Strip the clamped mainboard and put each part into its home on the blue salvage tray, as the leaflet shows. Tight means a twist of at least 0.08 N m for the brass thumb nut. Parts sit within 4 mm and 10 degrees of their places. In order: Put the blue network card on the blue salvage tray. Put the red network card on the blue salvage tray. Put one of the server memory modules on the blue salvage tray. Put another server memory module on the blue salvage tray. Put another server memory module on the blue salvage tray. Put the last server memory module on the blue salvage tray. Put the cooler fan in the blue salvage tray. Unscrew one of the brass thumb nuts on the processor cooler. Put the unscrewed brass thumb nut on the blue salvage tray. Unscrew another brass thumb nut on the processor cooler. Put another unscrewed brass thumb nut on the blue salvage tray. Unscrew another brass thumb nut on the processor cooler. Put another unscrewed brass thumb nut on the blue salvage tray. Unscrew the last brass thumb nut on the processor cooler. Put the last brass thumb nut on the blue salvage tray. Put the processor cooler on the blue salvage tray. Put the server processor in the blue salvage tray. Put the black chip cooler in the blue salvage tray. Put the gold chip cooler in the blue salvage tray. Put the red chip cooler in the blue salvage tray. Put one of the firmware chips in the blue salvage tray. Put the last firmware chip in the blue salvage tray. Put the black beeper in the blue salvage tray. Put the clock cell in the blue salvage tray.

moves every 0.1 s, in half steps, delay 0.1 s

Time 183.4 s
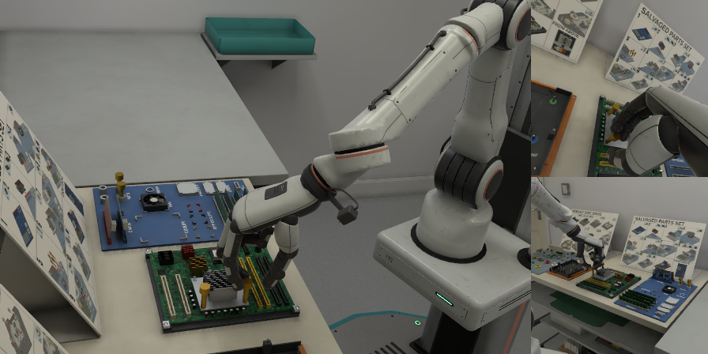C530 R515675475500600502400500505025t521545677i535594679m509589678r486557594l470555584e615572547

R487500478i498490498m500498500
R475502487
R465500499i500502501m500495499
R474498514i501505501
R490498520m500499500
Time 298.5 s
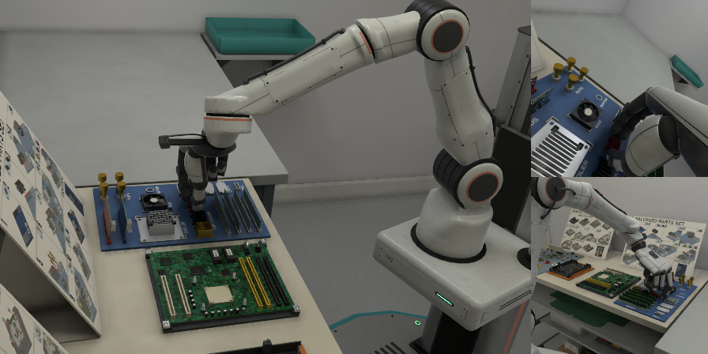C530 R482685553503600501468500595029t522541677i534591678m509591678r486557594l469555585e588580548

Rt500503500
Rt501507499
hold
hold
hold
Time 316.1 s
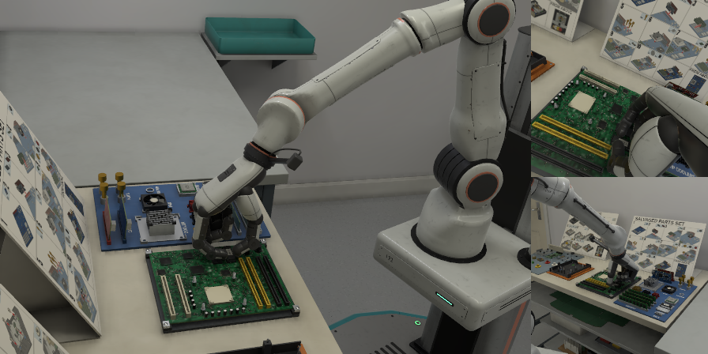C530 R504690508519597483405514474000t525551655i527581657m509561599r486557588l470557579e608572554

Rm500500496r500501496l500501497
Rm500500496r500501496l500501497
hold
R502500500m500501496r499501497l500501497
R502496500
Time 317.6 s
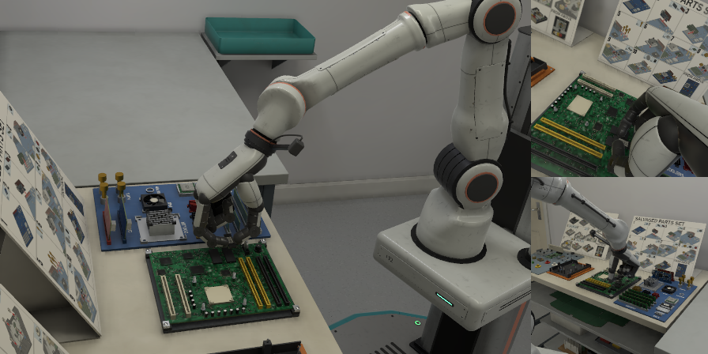C530 R504683512519597483405514473000t524552655i526581657m509564589r486560580l469560572e612571555

R489490615495496505500t501510495i501490495
R487500623495496505500t501509495i501491495
R486500628497498507500
R486500628497496507500i501492496
R487500625497496507500t501508496
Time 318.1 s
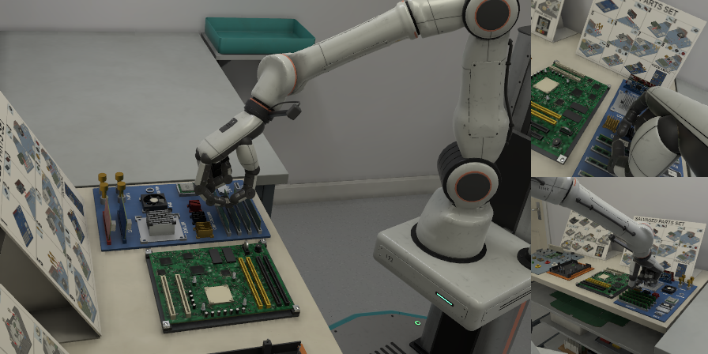C530 R500681543513597478405506470000t524551655i526581657m509564589r485561579l469560572e613571560

R487502625499496504500
R490508617499496504500
R492530588499498504500
R495550552
R498538521
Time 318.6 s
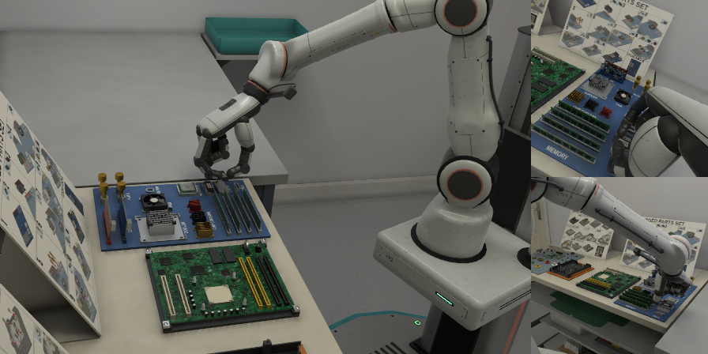C530 R497685572509596475406500467000t524551655i526581657m509564589r485561579l469560572e605573567

hold
R502498500
hold
hold
hold
R502500498
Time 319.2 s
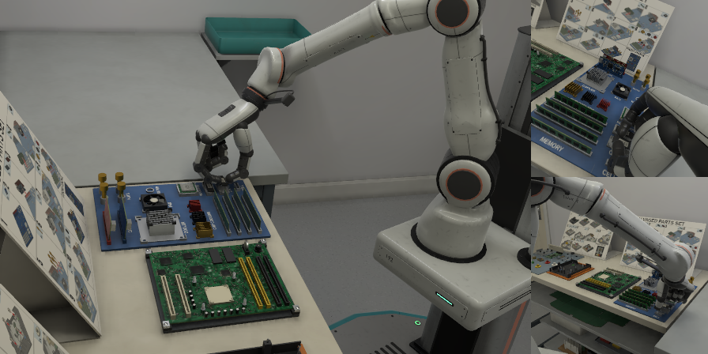C530 R497689574509597476406501467000t524551655i526581657m509564589r485561579l469560572e602574569

R501500496
hold
hold
hold
R502506498503498495500
R502512498505498493500
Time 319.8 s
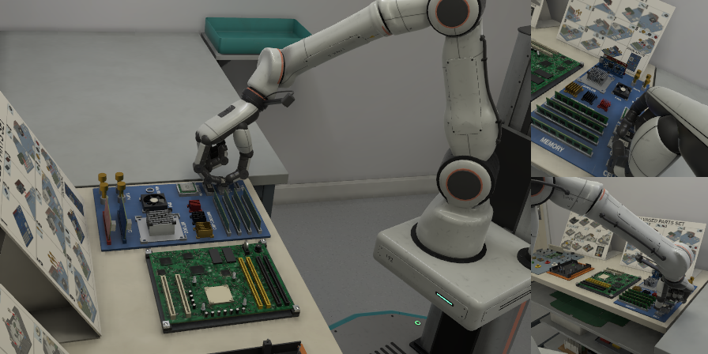C530 R497689573509597476406501467000t524551655i526581657m509564589r485561579l469560572e602574569

R500512500505498495500
R500508500504500497500
hold
hold
Rt501506497i501495498
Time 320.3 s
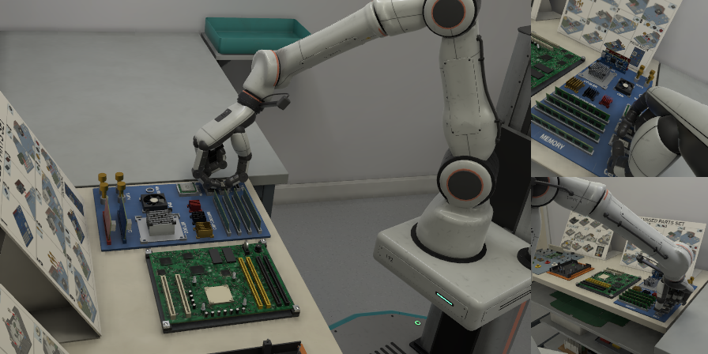C530 R497691573514597479406506466000t525551655i526581656m509564589r485561579l469560572e600575569

Rt500502499i500498499
Rt500499500i500501500
Rt500498500i500502500
Rt500498500i500503500
Rt500497500i499504500
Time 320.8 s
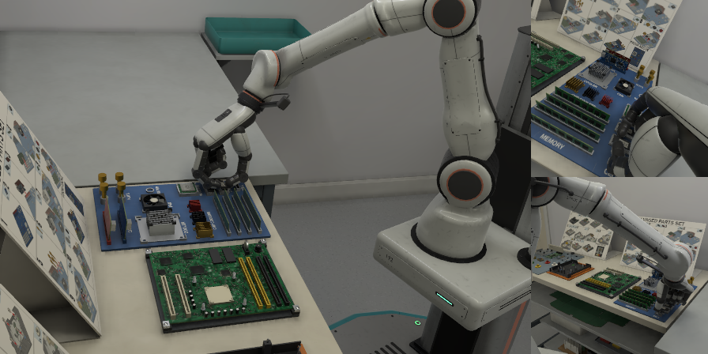C530 R497691573513597479406506466001t525550655i526581656m509564589r485561579l469560572e600575569

R502500500i499503501
Ri499503501
hold
Ri499503501
Ri499503502r501500500l499500500
hold
Ri499503502
R500496500
R500478500i499504502r499500500l501500500
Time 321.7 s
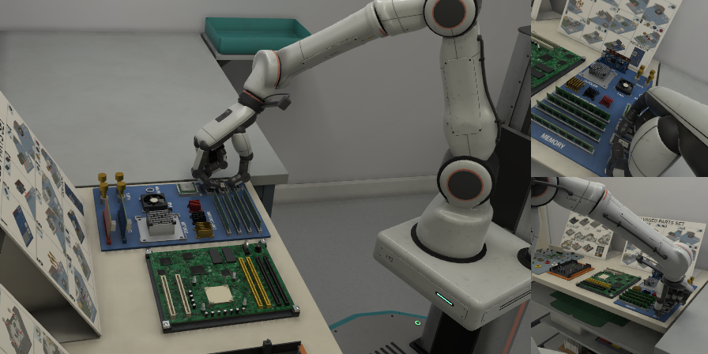C530 R497691573513597479406506466006t524547655i525584656m509564589r486561579l468560572e600575569

R500460500
R502466500i500499500m500499506r499500504l501500502
Rt500501500i500498499m500497510r500498505l502496505
Rm500497511r500497510l502497509
Rt500501499i500499499m500500509l501498505
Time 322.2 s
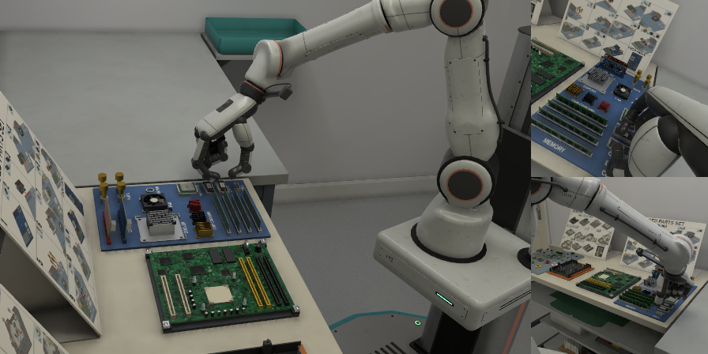C530 R497686573513597480406506466006t524547655i525586657m509562594r486560583l469558575e603574568

R500494500m500500503r500500505l500500502
R500472500m500500503r500500503l500500502
R502450500m499500503r500500503
R502462500r500500503
R502486498m500501502r500500502l501500502
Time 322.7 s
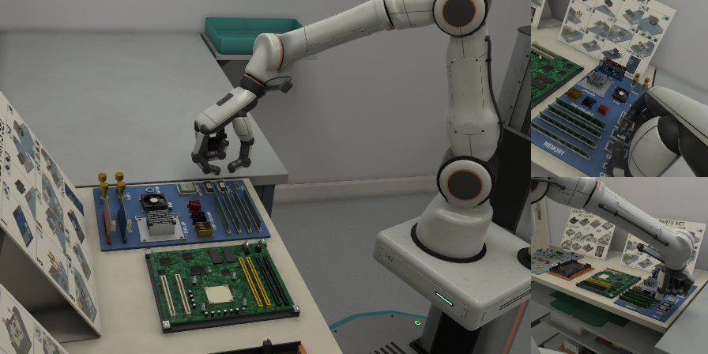C530 R497680573513597479406506466004t525548654i525585657m509561603r486558592l469556582e605573567

Rl501500502
hold
Rl500499501
Rt500495506i499506507
Rt499479518i496526519
Rt500458523i495548521
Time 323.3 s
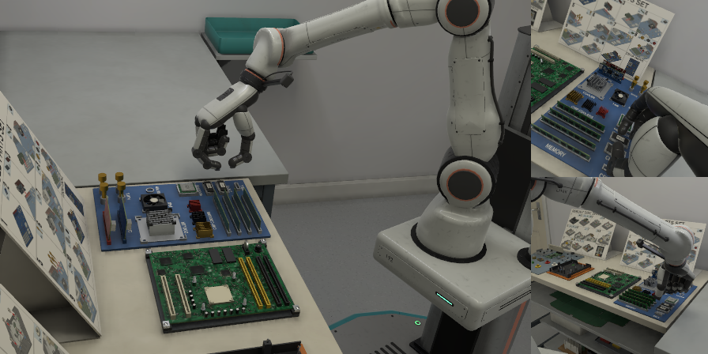C530 R497679573514597479406506466006t524547656i525587658m509561605r486558594l469555584e605573567

Rt500450515i497548511
Rt499459503i501530501
Rt498478498i502516497
Rt497490497
Rt498496499
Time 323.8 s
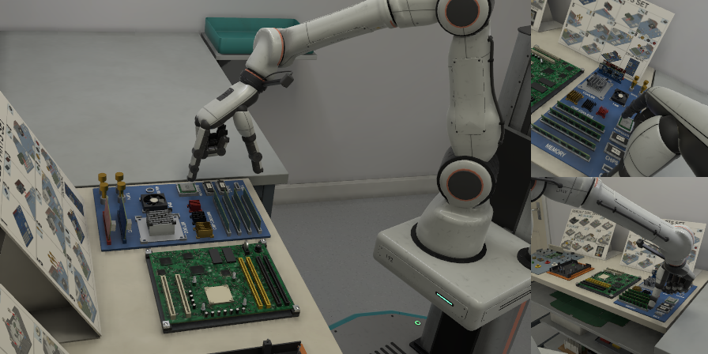C530 R497679573514597479406506466094t523488676i521645677m509562605r486557594l469555584e605573567

R502498498t499505501i500497501
R506494489500504500500t500512502i500491502
R510492480502510502500t500514501i499488501
R514492470505514503500i499489500
R515496466505514503500i500489500
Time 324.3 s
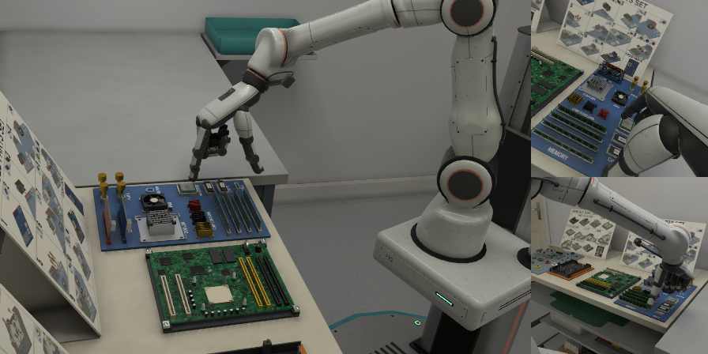C530 R498678571513597479405506470085t521494677i522639678m509562605r486557594l469555584e608572566

R515498466504514501500i500488500
R513500467502516502500t500501498i500488500
R513498467503516504500t500508500i500489500
R513498467505514503500t500512500i500488500
R515498466504514501500t500511500i500488500
